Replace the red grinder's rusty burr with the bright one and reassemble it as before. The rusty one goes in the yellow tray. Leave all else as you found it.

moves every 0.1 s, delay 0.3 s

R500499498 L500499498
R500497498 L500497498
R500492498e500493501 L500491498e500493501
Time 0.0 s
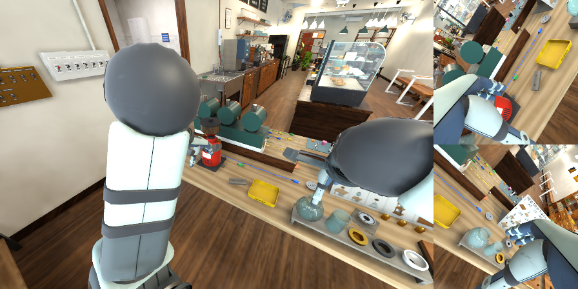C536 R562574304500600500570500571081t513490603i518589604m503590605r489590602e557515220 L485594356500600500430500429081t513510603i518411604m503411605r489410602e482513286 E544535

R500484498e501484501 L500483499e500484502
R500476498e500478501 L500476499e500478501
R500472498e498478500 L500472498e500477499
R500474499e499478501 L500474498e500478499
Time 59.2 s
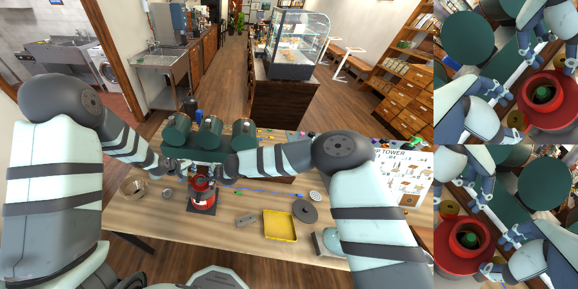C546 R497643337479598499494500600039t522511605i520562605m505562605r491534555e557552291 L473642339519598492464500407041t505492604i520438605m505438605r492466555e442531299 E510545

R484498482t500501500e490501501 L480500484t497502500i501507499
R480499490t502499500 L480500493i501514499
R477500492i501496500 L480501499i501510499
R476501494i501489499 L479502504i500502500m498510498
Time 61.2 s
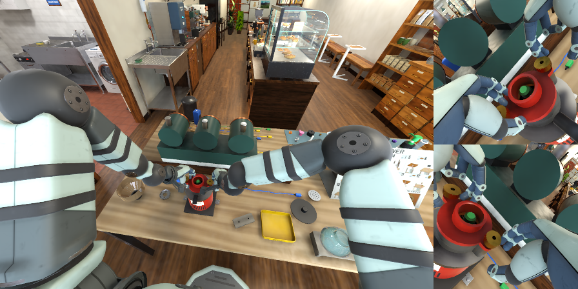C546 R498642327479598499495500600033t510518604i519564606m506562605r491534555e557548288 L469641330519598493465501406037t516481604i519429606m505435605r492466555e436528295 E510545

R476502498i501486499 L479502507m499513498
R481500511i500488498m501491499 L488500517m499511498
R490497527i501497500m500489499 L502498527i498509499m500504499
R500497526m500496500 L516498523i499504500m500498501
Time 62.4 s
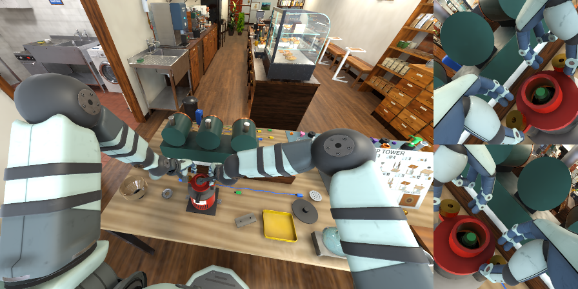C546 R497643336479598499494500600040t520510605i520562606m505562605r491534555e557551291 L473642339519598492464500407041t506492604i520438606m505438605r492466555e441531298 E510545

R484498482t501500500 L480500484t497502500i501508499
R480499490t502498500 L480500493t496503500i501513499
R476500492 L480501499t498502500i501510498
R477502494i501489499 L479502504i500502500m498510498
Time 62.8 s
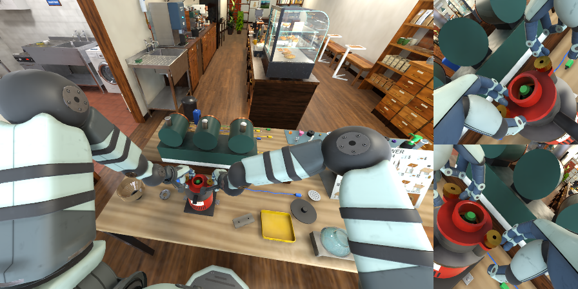C546 R498642327479598499495500600033t511518604i519564606m505562605r491534555e557549288 L469641330519598493465501406036t516481604i519430606m505436606r492466555e435528295 E510545

R477502497i500487499 L480503507i499502500m498513498
R484500512i499490499m501489499 L489501517i497506499m499511497
R492498528i500498500m500490499 L503498527i497509499m500503499
R500498527i502504501 L515497523m501498500
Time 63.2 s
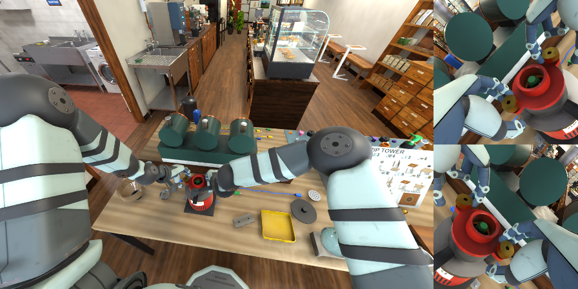C546 R490642327479598500495499600038t512517604i520564605m505571606r491534555e550549288 L463641332520598493464501407038t513483604i523432606m505435606r492466555e429529294 E510545

R508499518i503514503m499500500 L518500510i500499500m501496501
R516502508m500502500 L517502499
R519500502i500503500 L519501494
R523500499 L521500491t507493501
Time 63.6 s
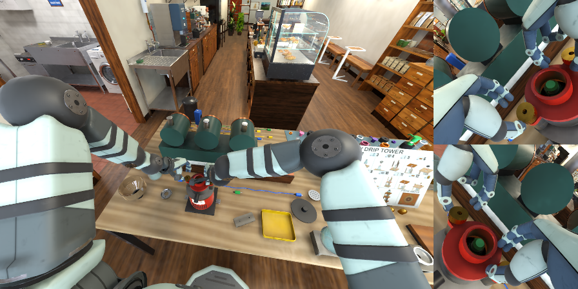C546 R490642337479598499495500600030t513516604i520558605m506560605r491534555e549552291 L466641341519598493464500407034t511486604i519440605m505440604r492466555e434531298 E510545

R526501496t492504500 L521500487t511492501
R522499484i500499500 L512498477t513488501
R510498471t494509499 L496497469t508490499
R494497472t500503499 L483498475t500499499
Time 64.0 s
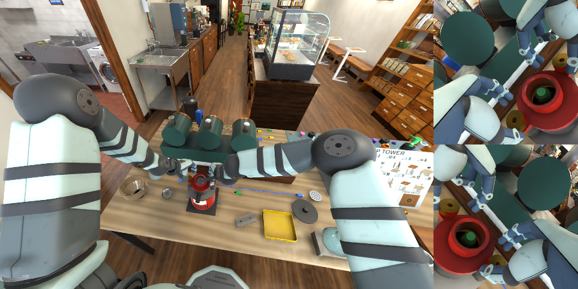C546 R497643337479598499494500600041t518509605i520563605m506562605r491534555e557551291 L473642339519598492464500407042t506492604i520438605m506438605r492466555e441531299 E510545

R483498481t502500500e490501501 L479500484t497502500i500508500
R480499490 L480500493i501513500
R479501492 L480501500t498502500i501509499m498505499
R479502494i500487499m500499500 L481502503t499501500i500502500m497511499
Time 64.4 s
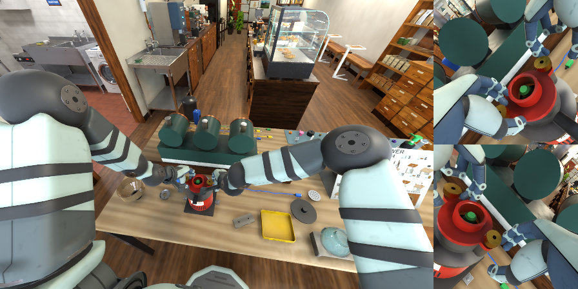C546 R498642327480598499495500600033t511518604i519565606m506562605r491534555e556548288 L469641330519598493465500406036t516481604i519430605m506435605r492466555e435528295 E510545

R478502494i499487499m501494499 L480502504m498513498
R486502495i499492499m500489499 L485501500i497508499m499509498
R494501496i500499500m500489499 Li498511499m500501500
Li499509499m501497501
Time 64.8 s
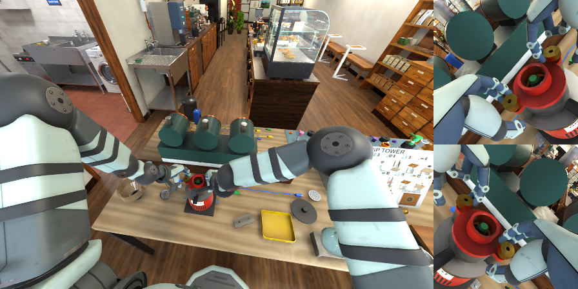C546 R490642327479598500495499600037t512517605i520563605m505571606r491534555e550549288 L463641332520598493464501407037t513483604i522431606m505436605r492466555e429529294 E510545

Ri503500500m499491498
Rm498491498
R496501495i504501501 Li501502500m500499500
Rm498491497 Li502500500
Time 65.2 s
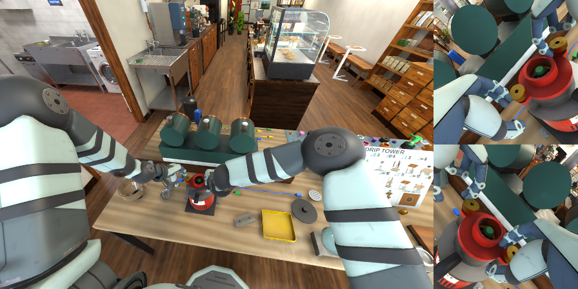C546 R490642328480598500496499600034t513517605i517561605m507565606r491534555e549550289 L461642333519598493465501406032t513484604i518440605m505439605r492466555e428530295 E510545

R496501495i505502501
R495500508i505503501 L506498508i502499500
R494499525i506503501m498491497 L512497524i502499500
R498498528i505507501m498492497 L516498525i501498500
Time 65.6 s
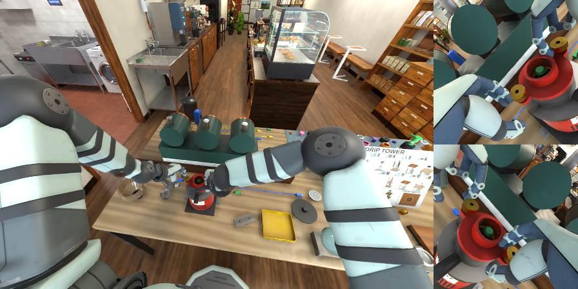C546 R490642328480598500496499600033t513517605i517560605m507564606r491534555e549549289 L461642333519598493465500406032t513484604i519441605m505438605r492466555e428530294 E510545

R505498521i505512502m499500500 L516500513i500498500
R514501509i501504500m501505502 L516501500i499498500
R519500502t499500500i498500500m501507503 L519499494
R523501499i497498499 L521500491t506496500
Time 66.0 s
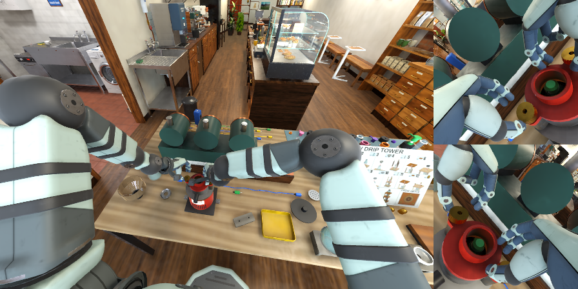C546 R489642337479598499495500600029t513517605i522562606m504555603r491534555e549551290 L465641341519598493464500407034t511485604i521439605m505438605r492466555e432531297 E510545

R527501498t492501499 L523500488t511495501
R526500486t490499500i499499500m500501500 L517499478t516494501
R523498471t485497500 L508497465t522493502
R514499468t480493501e504495498 L493496470
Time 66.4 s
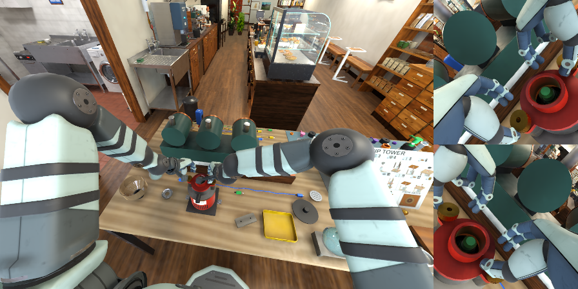C546 R496642337479598499495500600032t525518604i521563605m505562606r491534555e557551290 L472642340519598493464500407037t499487603i520438605m505438605r492466555e441530298 E510545

R496499479t483497500 L486498483t500499500
R482501489t496500500 L482501494t495502500i501508500
R477501493t501501500i500494499 L479502499i501510500
R475501493i501492499 L477502503t497502500i501506500m498507499
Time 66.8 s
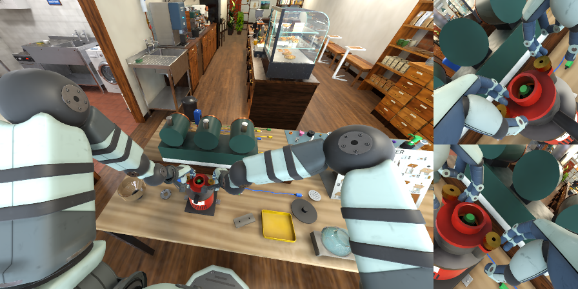C546 R498642328479598499495500600036t513516604i520566606m505562606r491534555e557548288 L470641330519598494465501406036t519481604i518430605m505436606r492466555e436528295 E510545

R475501495t502500500i501488499 L477502506i501501500m497511498
R483500501i501486499 L488501508m498513498
R494499510i500486499m503498500 L503500510m499513497
R506499512i500494499m503493498 L511500506i497506499
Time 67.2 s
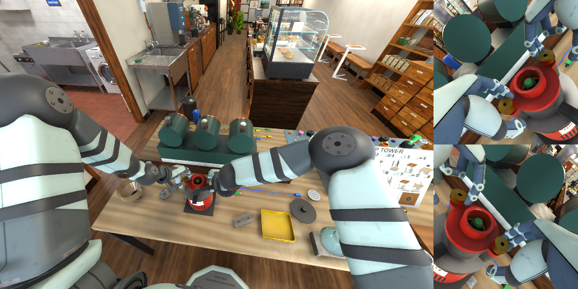C546 R493642328480598500496499600038t512516604i520571605m503563605r491534555e550549289 L464641331520598493463501407038t513483604i522437606m506429607r492466555e428529294 E510545

R509499507i500502500m501495499 L510499503i498505499m500499500
Ri500505501m500499500 Li499502499m500496501
Ri500505501 Li500499500m501495501
hold
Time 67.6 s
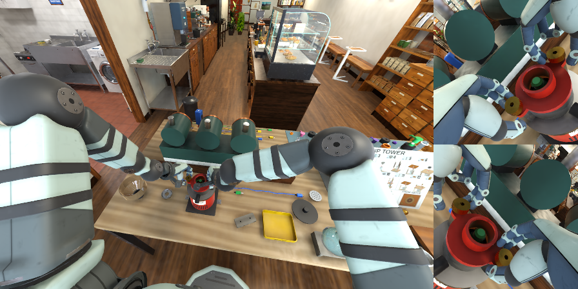C546 R494642332480598499495500600031t512516604i520557604m506562605r491534555e554550290 L468642335520598493464500407031t513484604i520438605m505443604r492466555e435530296 E510545

Rm500501500
hold
L499499499
hold
